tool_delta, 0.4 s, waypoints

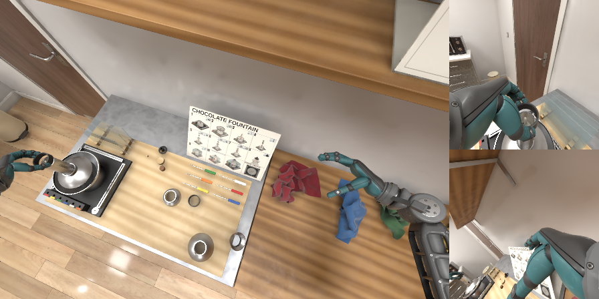R 308 560 141, -94 34 -1, -2 -1 100, 96, tips 15 -12 123, 21 106 124, 4 106 125, -13 107 122. L -684 671 226, 32 84 44, 82 0 -58, 50, tips 15 -14 125, 24 -79 125, 6 -79 125, -10 -43 55. Base. Head 0 68. Camera 984, 0 93 37, 100 0 0

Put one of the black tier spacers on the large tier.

R500500500t500500500 L468499550499497499485t501479497i499511499m500510498r500500500 B500500500 E499500
